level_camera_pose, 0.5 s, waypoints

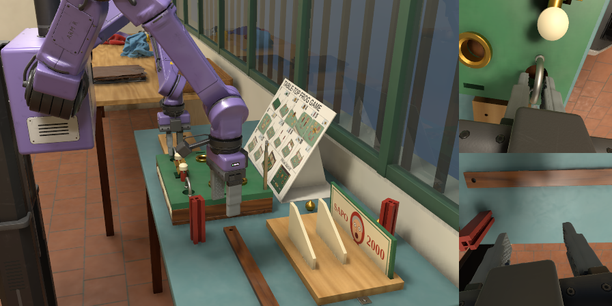R -7 482 887, 0 100 0, 43 0 -91, 69. L -169 553 1352, 0 100 0, -96 0 -26, 20. Base. Camera 653, 0 38 92, 100 0 0
R498620472500600500543500409069 L458638588500600500404500474020 B500500500

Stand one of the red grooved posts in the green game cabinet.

R488624488500600500542500409058 L458634589501600500404501473027
